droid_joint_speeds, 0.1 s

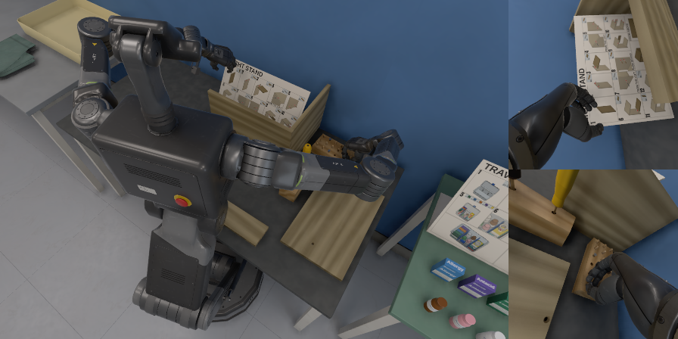R joints 45 64 -61 54 123 -63 -91, 441 -496 68, 0 0 -100, 49 87 0, 2, tips 16 40 123, 23 57 125, 6 57 124, -10 43 56, -22 42 51. L joints 101 35 -110 92 79 -37 -20, 589 111 272, 46 22 -86, -28 95 9, 34, tips 15 -22 124, 21 -72 126, 4 -71 125, -13 -72 122, -28 -74 109. Torso joints 327. Base. Camera -371 -337 1050, 54 17 -83, 31 -95 0

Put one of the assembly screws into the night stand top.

[0.06, 0.11, 0.03, 0.16, -0.04, -0.05, 0.14, 1.00, 0.000, 0.000, 0.000, 0.000, 0.000, 0.000, 0.000, 0.000, 0.000, 0.005, 0.000, 0.010, 0.000, 0.000, 0.000, 0.00, 0.00, 0.00, -0.01, 0.00, 0.00, 0.00, 0.64, 0.000, 0.000, 0.000, 0.000, 0.000, 0.000, 0.000, 0.000, 0.000, 0.000, 0.000, 0.000, 0.000, 0.000, 0.000, 0.000, 0.000, 0.000, 0.00]
